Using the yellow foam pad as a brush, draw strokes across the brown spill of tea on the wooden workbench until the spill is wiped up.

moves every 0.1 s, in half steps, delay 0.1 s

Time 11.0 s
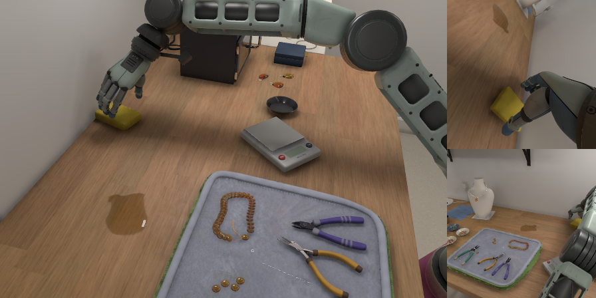C538 R453629446474595516448500415080t513493604i518585605m503586605r490586602l477583588e578583439

R492532506
R496512502
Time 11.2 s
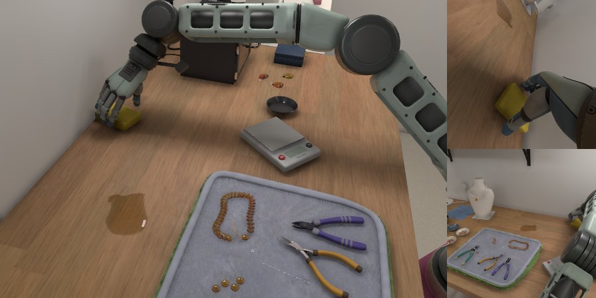C538 R451634447474595516448500415079t513493604i518585605m503586605r490586602l477583588e577586440

hold
R501498498
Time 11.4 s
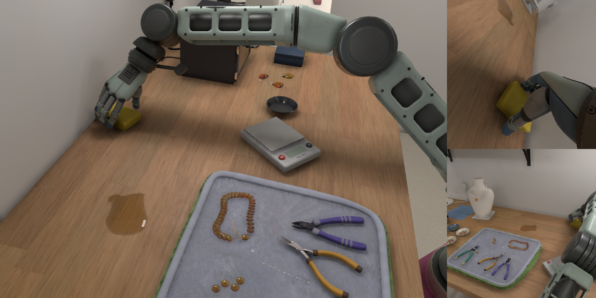C538 R451635447474595516448500415079t513493604i518585605m503586605r490586602l477583588e576587440

hold
Rt500503500i500496500m500496500r500496500l500496502
